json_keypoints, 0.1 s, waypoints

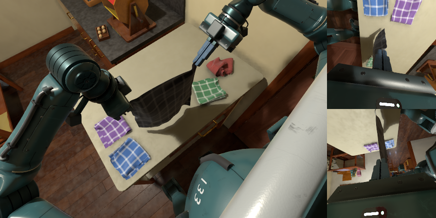R 396 -168 1130, 2 70 -71, -100 -2 -5, 2. L 397 92 1120, 8 -16 -98, 100 1 8, 2. Base. Camera 153 85 1505, 41 -17 -90, -56 -83 -9
{"right": {"points": [393.9, -252.3, 1215.0, 407.3, -167.8, 1130.1, 385.7, -168.4, 1129.0]}, "left": {"points": [387.1, 111.6, 1238.3, 407.5, 92.1, 1121.1, 385.8, 91.9, 1119.4]}, "base": [0.0, 0.0, 0.000]}

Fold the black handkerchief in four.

{"right": {"points": [392.3, -257.3, 1208.9, 404.1, -170.0, 1126.7, 384.0, -170.5, 1125.8]}, "left": {"points": [387.6, 110.1, 1236.0, 404.9, 94.4, 1117.9, 385.0, 94.0, 1116.7]}, "base": [0.0, 0.5, 0.000]}
